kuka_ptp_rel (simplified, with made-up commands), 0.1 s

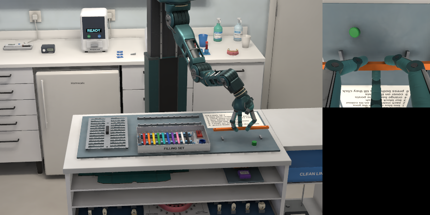R joints -7 48 63 25 -80 142, 657 122 69, 0 0 -100, -67 -74 0, 30, tips 0 -28 152, 24 14 152, -12 7 153. Torso joints 669. Base. Camera 2624 -856 1139, -87 26 -41, 29 96 0

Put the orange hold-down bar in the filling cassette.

PTP_REL {A1 2.27, A2 -0.84, A3 2.67, A4 1.07, A5 -2.55, A6 -1.01}
GRIP(15.3)
